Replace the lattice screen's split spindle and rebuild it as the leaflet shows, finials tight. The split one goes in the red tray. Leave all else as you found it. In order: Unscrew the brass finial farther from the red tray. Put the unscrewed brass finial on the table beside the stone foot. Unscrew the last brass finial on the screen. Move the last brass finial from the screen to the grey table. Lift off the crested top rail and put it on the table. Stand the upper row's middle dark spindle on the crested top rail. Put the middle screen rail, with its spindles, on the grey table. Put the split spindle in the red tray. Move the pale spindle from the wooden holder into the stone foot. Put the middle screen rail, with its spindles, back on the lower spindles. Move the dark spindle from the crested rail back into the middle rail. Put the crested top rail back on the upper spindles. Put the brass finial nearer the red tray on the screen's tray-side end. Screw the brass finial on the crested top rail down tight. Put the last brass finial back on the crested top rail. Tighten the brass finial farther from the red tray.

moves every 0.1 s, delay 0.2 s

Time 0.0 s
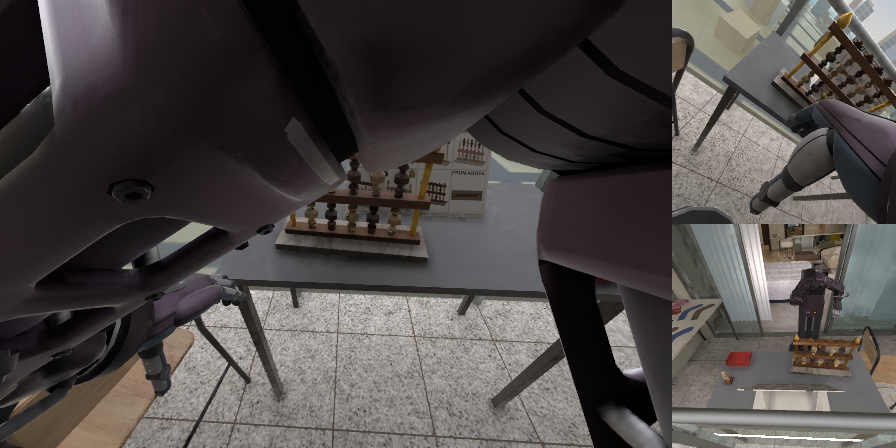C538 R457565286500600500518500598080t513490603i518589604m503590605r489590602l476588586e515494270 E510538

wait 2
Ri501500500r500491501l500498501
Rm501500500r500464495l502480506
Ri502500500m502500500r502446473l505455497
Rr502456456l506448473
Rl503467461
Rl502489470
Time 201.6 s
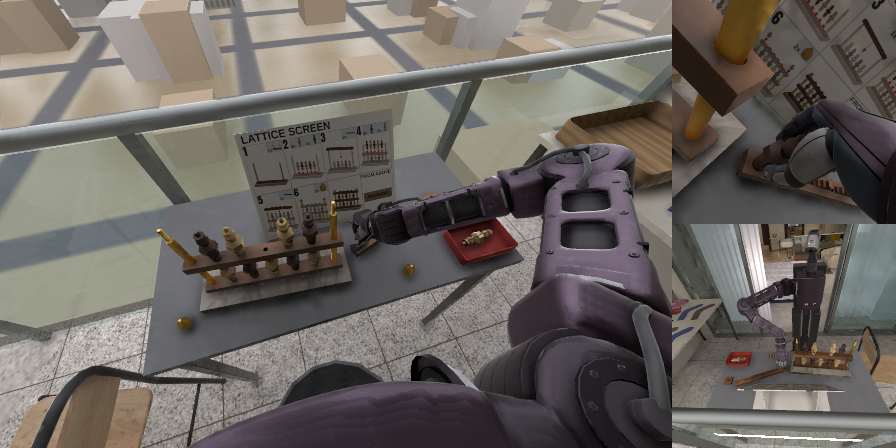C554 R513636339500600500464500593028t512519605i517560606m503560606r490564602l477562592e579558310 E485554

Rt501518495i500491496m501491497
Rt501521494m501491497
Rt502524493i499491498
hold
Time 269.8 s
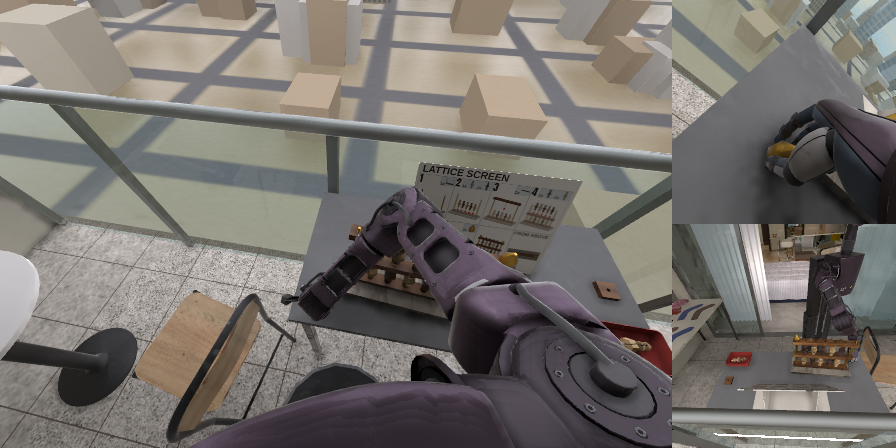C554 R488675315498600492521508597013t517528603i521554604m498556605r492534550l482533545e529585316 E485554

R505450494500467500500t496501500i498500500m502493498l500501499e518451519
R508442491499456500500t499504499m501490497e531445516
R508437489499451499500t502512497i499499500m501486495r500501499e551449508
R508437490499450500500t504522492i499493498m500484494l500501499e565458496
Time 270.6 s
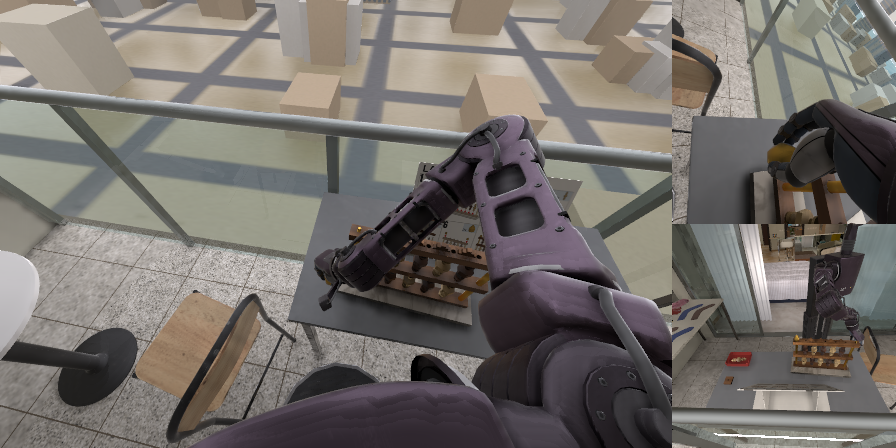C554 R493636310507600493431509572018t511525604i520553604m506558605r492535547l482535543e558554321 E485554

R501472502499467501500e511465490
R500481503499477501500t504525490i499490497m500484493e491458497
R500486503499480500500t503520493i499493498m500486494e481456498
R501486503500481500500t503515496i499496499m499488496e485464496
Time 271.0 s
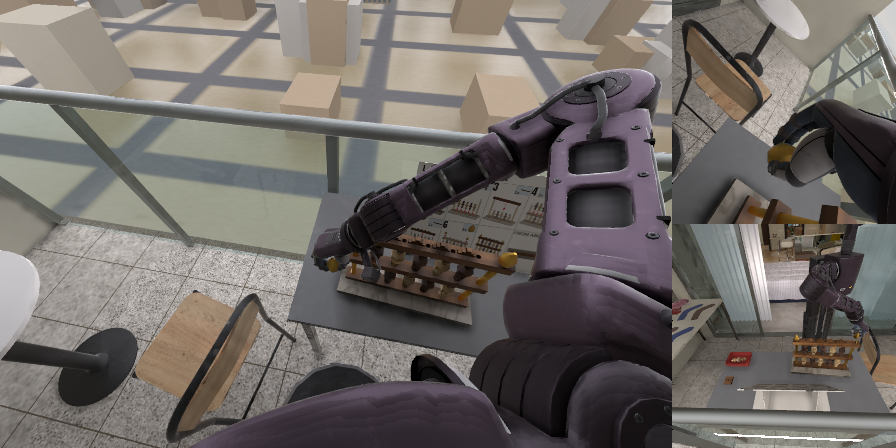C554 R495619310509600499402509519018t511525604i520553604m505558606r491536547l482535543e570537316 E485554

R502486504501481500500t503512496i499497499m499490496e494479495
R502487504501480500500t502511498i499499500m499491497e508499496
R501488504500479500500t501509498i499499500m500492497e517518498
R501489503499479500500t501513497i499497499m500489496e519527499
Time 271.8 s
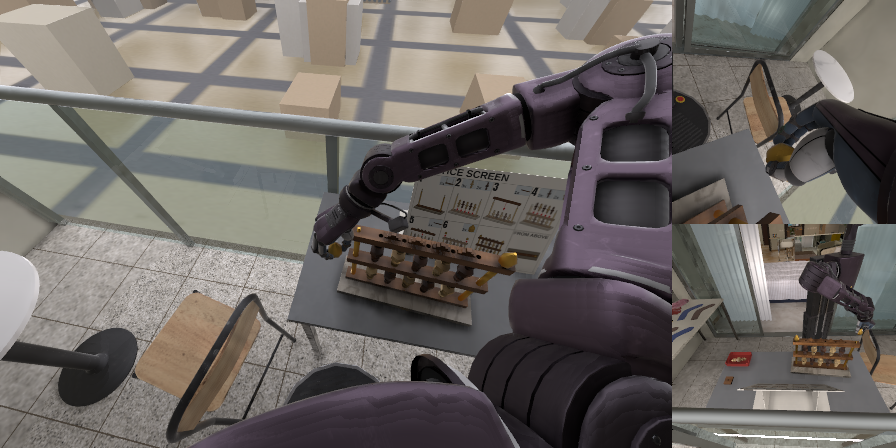C554 R497608314508600503408509462019t513524605i520554605m506558606r491536547l482535543e571532314 E485554

R504483515500450500500m499490496e475499512
R506485515500449500500t502516495i499495499m500488496e469493512
R507488515501450500500t502520493i499493498m500486494e465480509
R510492514501450499500t502522492i499492498e462470505
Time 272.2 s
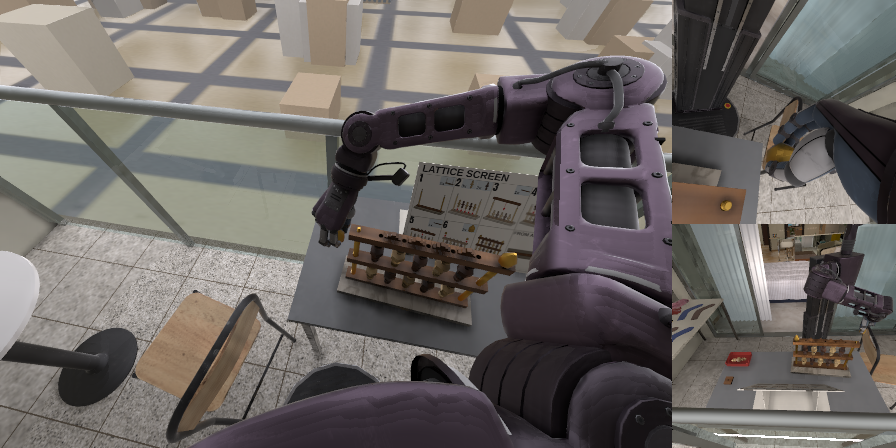C554 R499602320505600508447509415020t513524605i520554605m505558605r491536547l482535543e566536317 E485554

R514496513501449499500t501520493i499494498e459460499
R517501511501451499500t501519494e462463496
R520506510501455499500t501518494i499495499m499487495e470473495
R518512508500464498500t501517495i499496499m499488496e478488498
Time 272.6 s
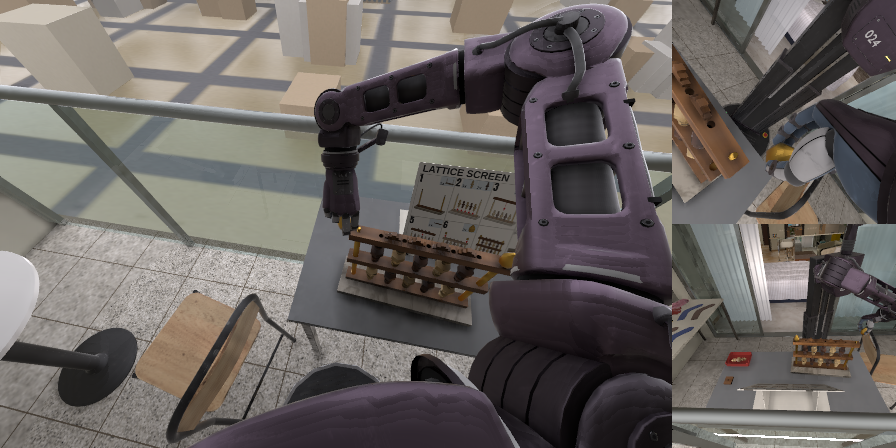C554 R503599326497600508517509402018t513524604i520553605m506557605r491536547l482535543e551525319 E485554

R510517505498479497500t501515495m499489496e482502503
R504516503498491496500t500514496i499497499m499490496e486507504
R500508501t500512496
Rt500512497i499497499
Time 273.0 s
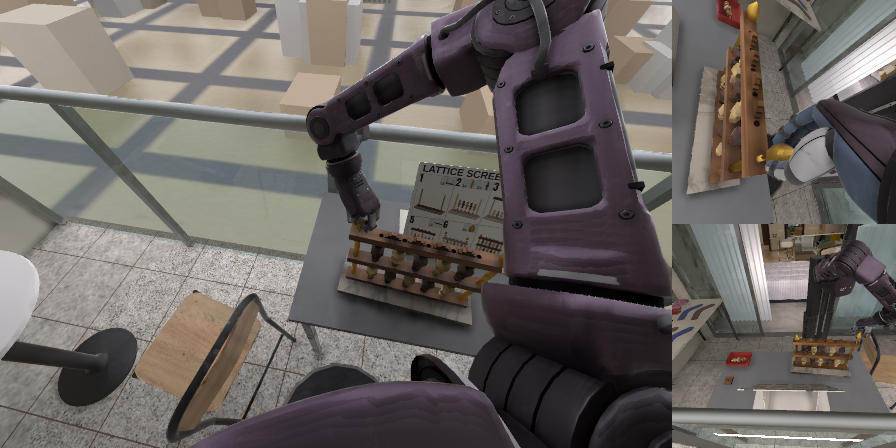C554 R510602329495600505561507421019t513524604i520554605m506557606r491536547l482535543e541519319 E485554

Rt500513496
Rt501518495i499495499m500488495
R500500499501500499500t501521493i499494498m500487494
R500500498502500496500t501522492i499493498m500486494
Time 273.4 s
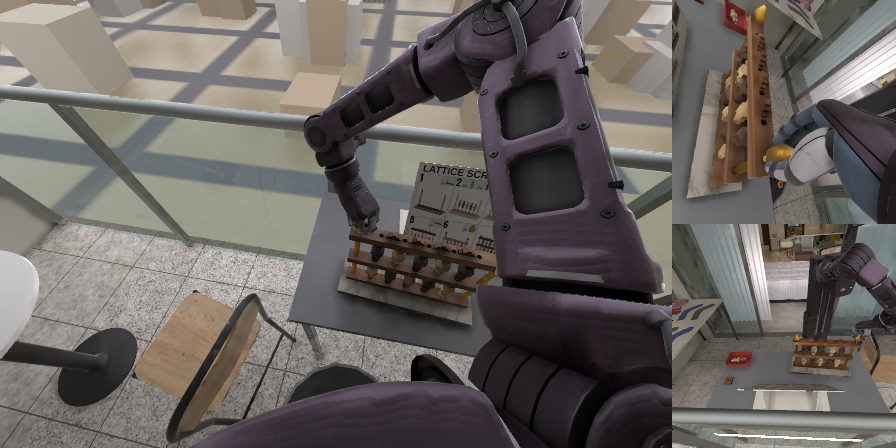C554 R510605330497600504565504424019t513523604i519554605m505557605r491536547l482535543e539520320 E485554

R500500497502500496500t501520493
R500500498t500519494i500494499m500487495
hold
R500499499500500499500t500517495i500495499m500488496
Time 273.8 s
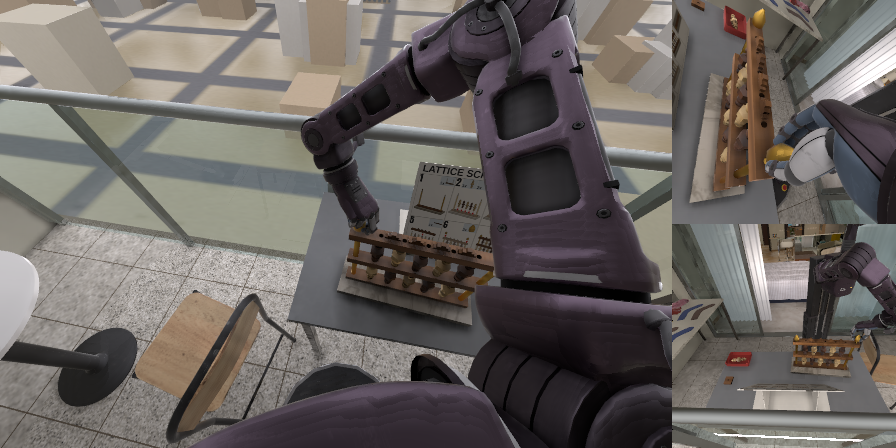C554 R510606329501600505565504424018t513524604i519554605m505557605r491536547l482535543e537520319 E485554

Rt500514496i499497499m499490496
Rt500510497i499499499m499491496
R498499498502500500500t500506499i500501500m499493498
R498499498504500499500t500505499i500501500m500494498r500500501l500500501
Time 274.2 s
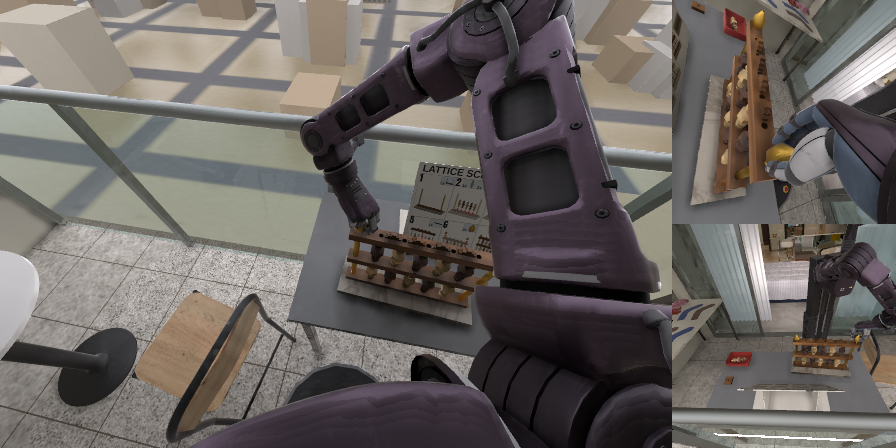C554 R511606329502600506565503424019t513524605i520553605m506557606r491536547l482535543e537520320 E485554

R499499498505500499500t500510497i500499500m500492497
R499500498t501514496i499495499m500491497
R499501498
R499502499t501516495i499494498m500489495r500500499
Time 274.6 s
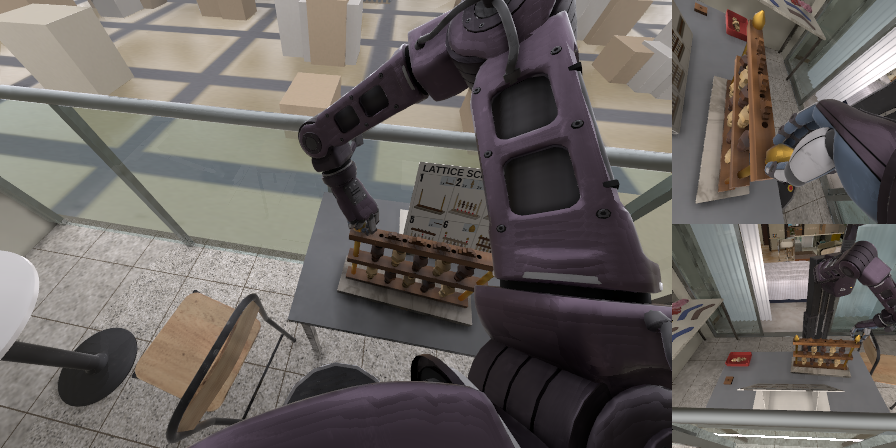C554 R510606329503599510565506424020t513523605i520555605m505557606r491536548l481535543e536519319 E485554

R499503499
R499503499t501515496i500495499m500489496l500500499
Rt501517495i499495499m499488496
Rt501520494i499494498m499487495r500501500
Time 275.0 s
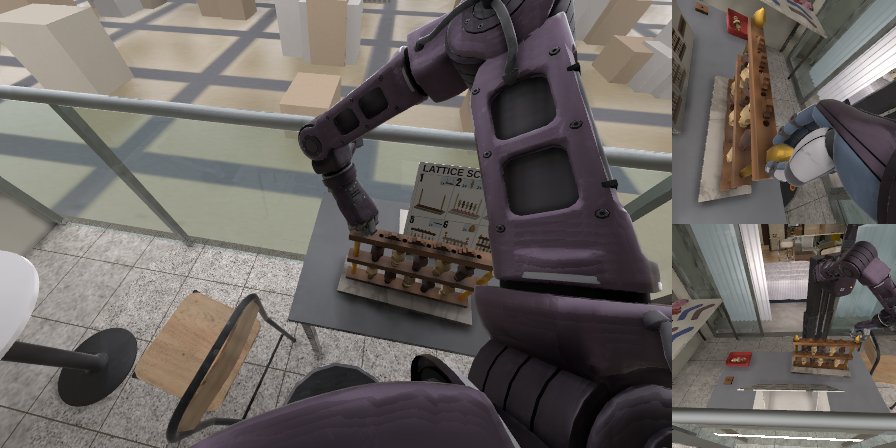C554 R510607329503599511565506424019t513523604i519553605m505557605r491536548l481535543e536520319 E485554

R499500498t501518494m499488495
Rt501514496i499496499m500490496
Rt501512496i500497499
R499500499t500511497m500491497
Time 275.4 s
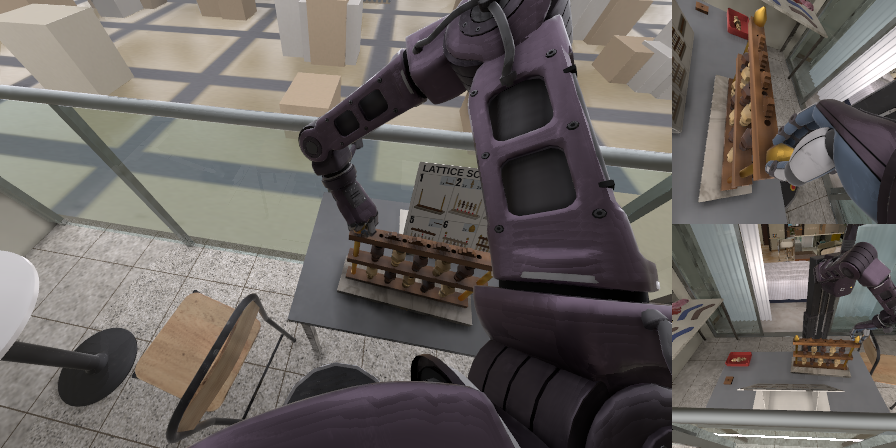C554 R510607329503599511565506424019t513524605i520553605m505557605r491536547l481535543e536520320 E485554

R499503499i500497499
R499504499t500514496i499496499m499490496
Rt500517495i499495499m499488496
R498500498500512500500t500518494i499494498e500500500
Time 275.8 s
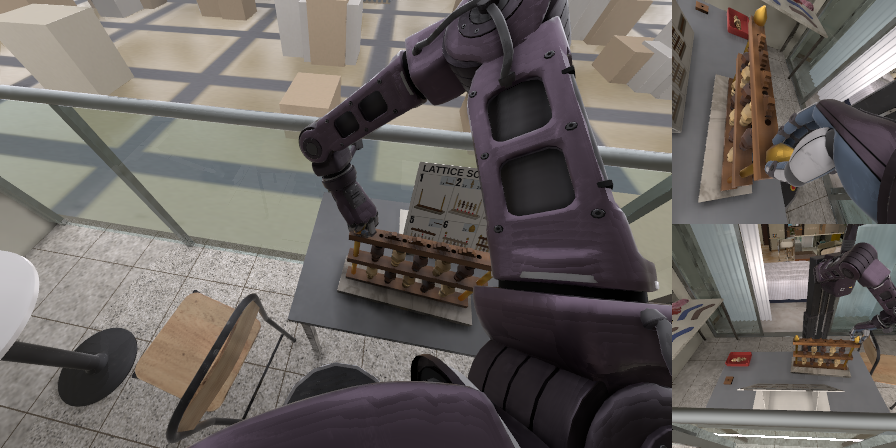C554 R510608330503599511565506424019t513523605i520553605m505557605r491536547l481535543e536521320 E485554

R497500497500534500500t500520493i499494498m500488495e515509503
R497500497500550500500t500519494m500489496e531517504
R498500498500556500500t499518494e543522502
R498500498500557500500e550526498
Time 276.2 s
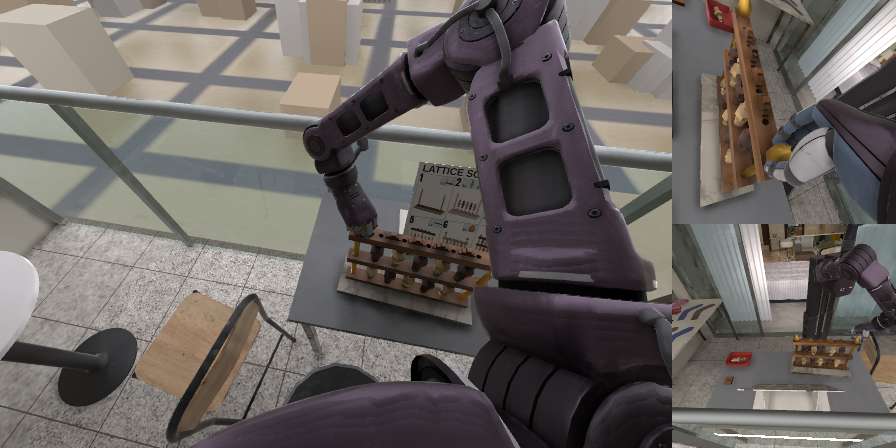C554 R511609329506599510548506412019t514523604i520553605m505556605r491536547l481535543e538522320 E485554

R497500498500557500500e555526492
R497500499500557500500e555526487
R498500499500557500500e554526482
R498500499501557500500e550521478
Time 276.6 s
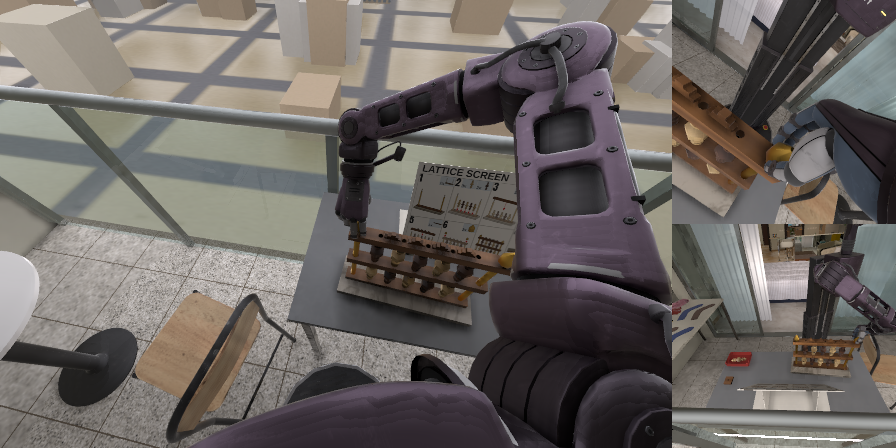C554 R510609329511599503470506405019t514523604i520553605m505556605r491536547l481535543e557532320 E485554

R498500500501556500500
R498500500500555500500e535502476
R499500501500552500500e530501477
R499500501500549500500
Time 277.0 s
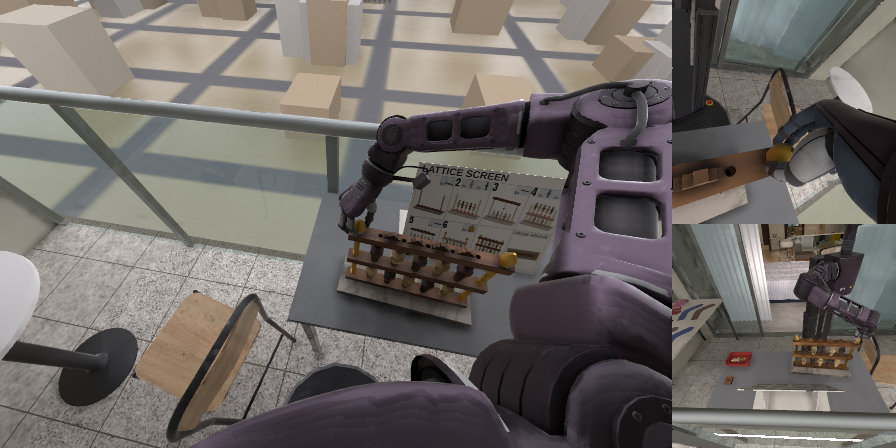C554 R510609328510599495410507458019t513523604i520553604m505556605r491536547l481535543e577540312 E485554

R499501501500545500500e515495486
R499501500499541500500e514506489
R500501500499541500500e512519491
R500501500500545500500e508521495
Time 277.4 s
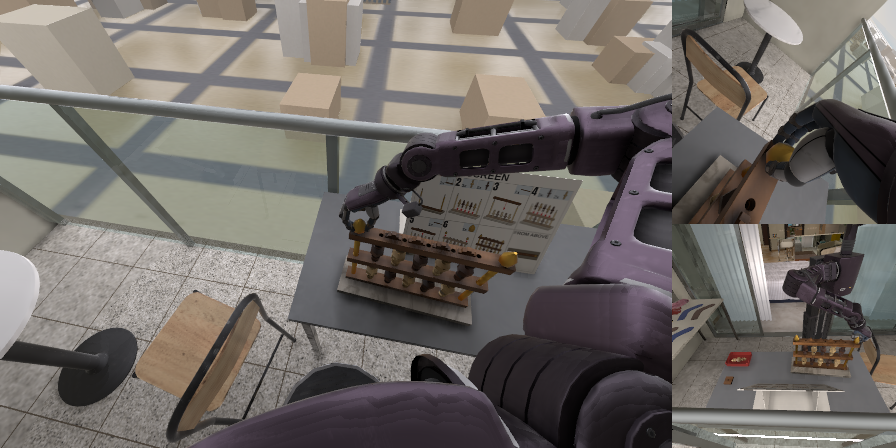C554 R510609329505599490402507520019t513523604i520553605m505557605r491536547l481535543e587538304 E485554

R500500501500549499500
R500500501500552499500t501518494m500487495
R501500501500554500500e478506520
R501500500500552500500e467493526
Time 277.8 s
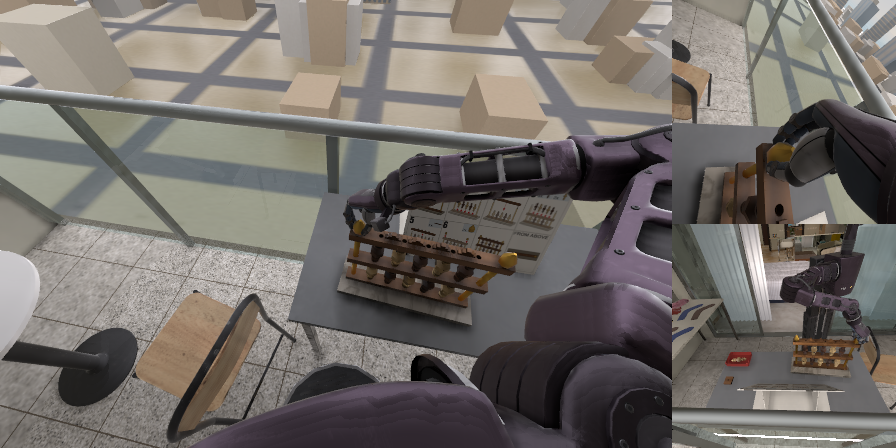C554 R509609328496599489440507579019t512524604i520553605m505557605r491536547l481535543e589546303 E485554

R499501499500549499500e450466533
R499501499499550499500e431442531
R501500499500554499500t501519494m498486495e422439522
R502500498500556498500t502520494e428454511
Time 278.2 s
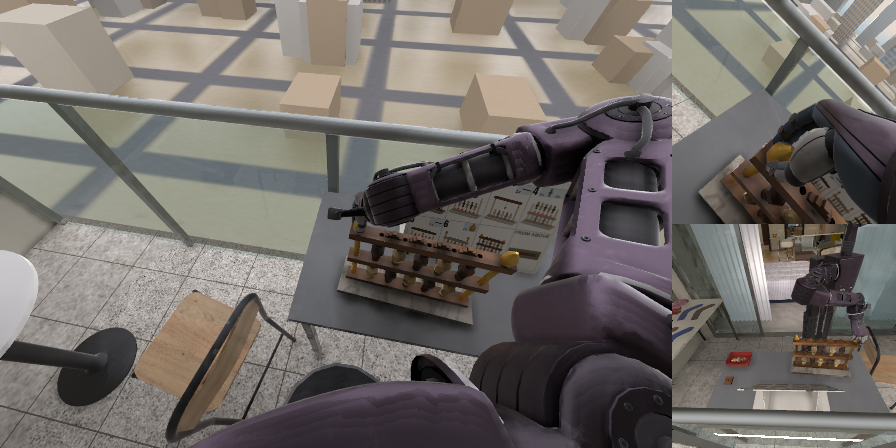C554 R509608329490599494501507600019t513524604i520553605m506557605r491536547l481535543e575540313 E485554

R502499499499556499500t502520493i499494498e441471504
R501498500499539500500
R501499500499519500500t501519494
R501499499
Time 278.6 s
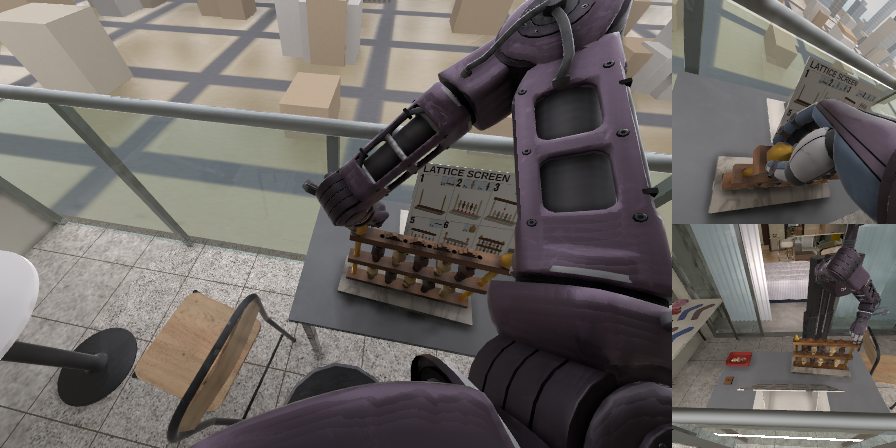C554 R510609330489599502570506571018t513524604i520553605m505557605r491536547l481535543e548521319 E485554

Rt501518494i499496499m500489495
Rt500516495i499497499m500491496
R499499497498499499500t500507499i500499500m500496499e496496499
R500499496493499497500t500499500i501500500m500500501e492491497
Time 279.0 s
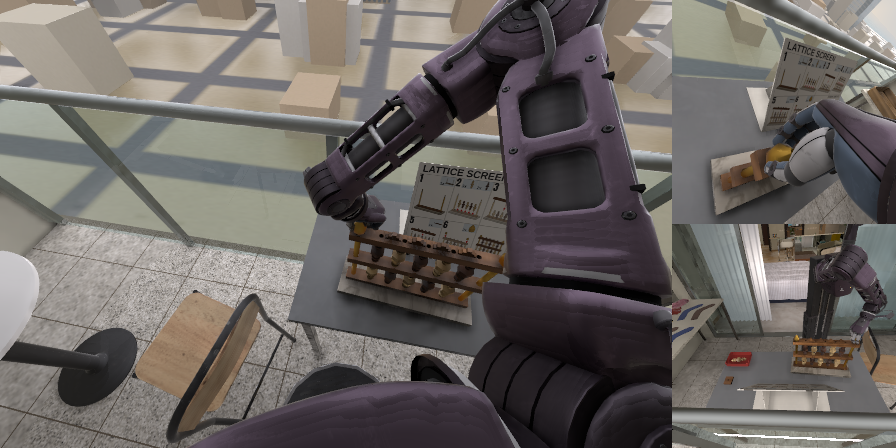C554 R510609330490599504587507549019t513523605i520553604m505556605r491536547l481535543e544521319 E485554

R500498496493497497500t500497500i500502500m500502500e492489496
R499498497496495499500t499496500i500504500m500504500e495491496
R499499498499480500500t498492499i499508500m500508499r500500501l500500501
R499500499500459500500t499494499i499509500m500506500r500498505l501498505e513492495
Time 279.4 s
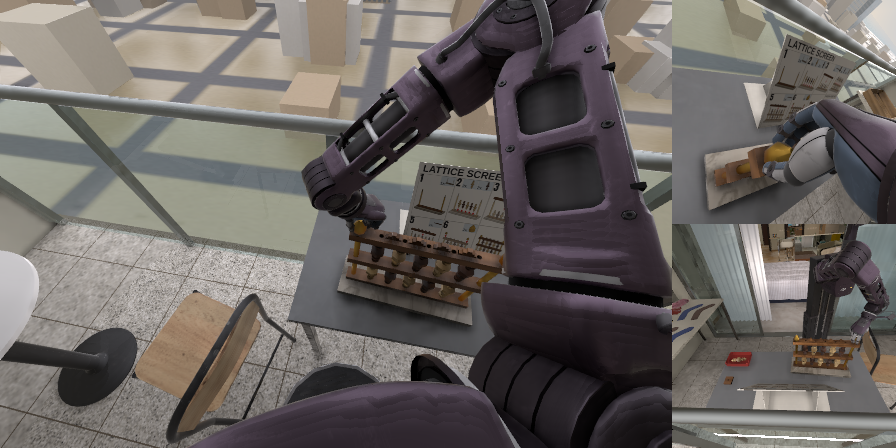C554 R510609329493600498587507549021t515521605i521554605m505557606r491536547l481535543e541518318 E485554

R498500499500446500500t499497499i499506500m500503500r500499503l501499503e528496495
R498499498499443500500r500498505l501499505e548510495
R498499498500442501500t500501500r500499504e568529491
R498500498500442501500l500499503e576542485
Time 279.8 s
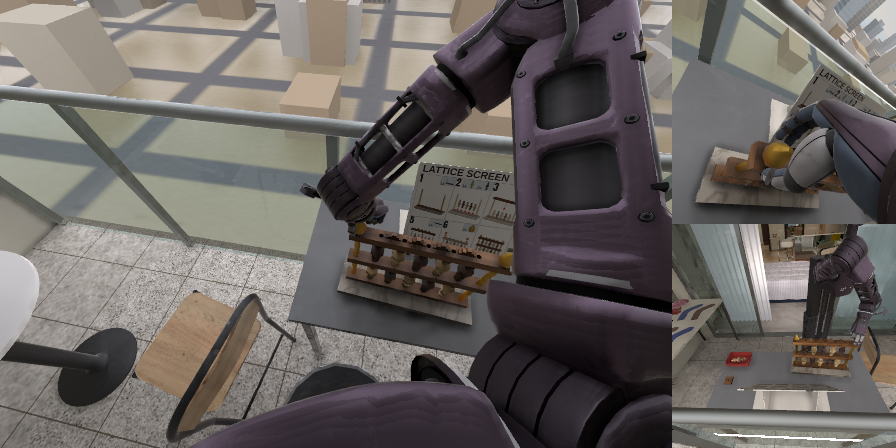C554 R510609329496600493551508585037t513514604i520564605m505564605r491535551l482533546e547516317 E485554

R499500499500443501500l500500501e573546477
R500499499501445501500r500500501l500500501e559540473
R499499499501447501500r500500501
R499499499501450501500
